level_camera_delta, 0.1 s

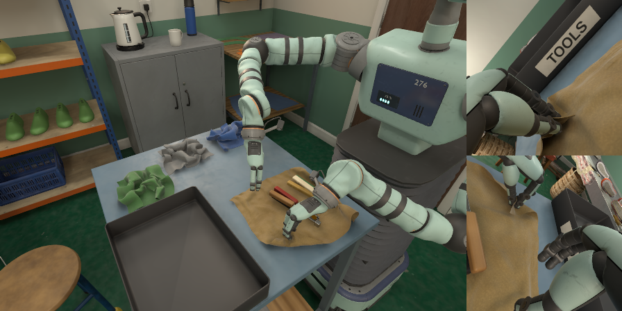R 59 498 543, 0 100 0, -8 0 -100, 48, tips 13 9 105, 18 69 105, 4 70 105. L 134 553 405, -29 94 -18, 80 34 49, 0, tips 13 -35 106, 19 -43 106, 4 -40 106. Base. Camera 576, -1 60 80, 100 1 0

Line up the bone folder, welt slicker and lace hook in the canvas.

R503497504499506501501m500500500 L500501500t503473489i497517492m500508496 B500500500
